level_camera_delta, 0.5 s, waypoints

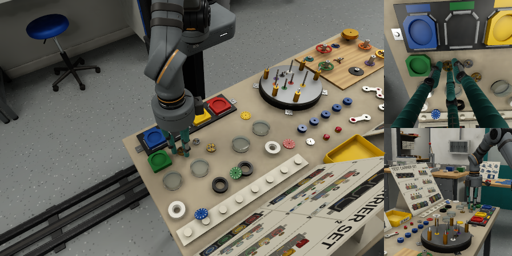R -79 599 419, 0 100 0, 33 0 95, 29. Base. Camera 616, -6 77 64, 100 8 0

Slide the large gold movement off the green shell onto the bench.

R500500500500500500515
